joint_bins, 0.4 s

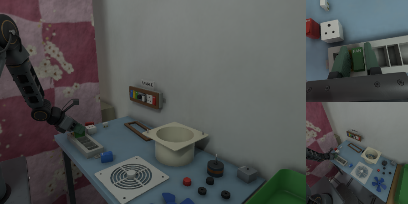R joints -57 31 124 -105 38 -33, 402 324 865, 76 8 -65, 12 -99 0, 28. Torso joints 462. Base. Camera 207 -607 1242, 52 81 -27, 84 -55 -1

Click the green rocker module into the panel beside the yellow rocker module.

128 120 129 138 126 116 77 128 128 128 128
